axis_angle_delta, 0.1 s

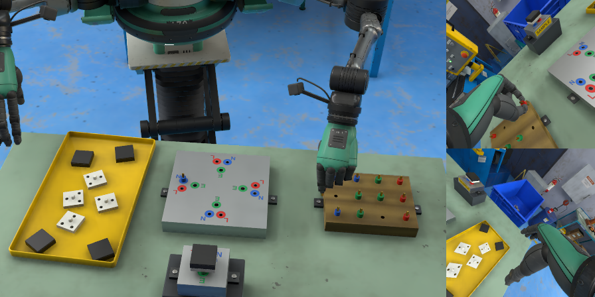R 539 -344 272, 0 0 -100, 100 0 0, 96, tips 15 -12 123, 21 106 124, 4 106 125, -13 107 122, -28 104 102. L 639 245 105, 0 0 -100, -92 39 1, 1, tips 15 -35 124, 16 -57 125, 7 -45 63, -10 -42 57, -22 -42 51. Base. Camera 1456 -86 997, -73 11 -68, 15 99 0

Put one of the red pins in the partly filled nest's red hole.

right position: 0.0 0.0 0.0
left position: -1.9 -5.4 0.1; rotation: 0.01 0.05 -1.00 10.0; gripper: 0.0; thumb: 0.1 -1.1 -0.3; index: 0.2 1.1 -0.4; middle: 0.0 0.0 -0.1; ring: 0.0 0.0 0.0; little: 0.0 0.0 0.0
base: 0.0 0.0 0.0
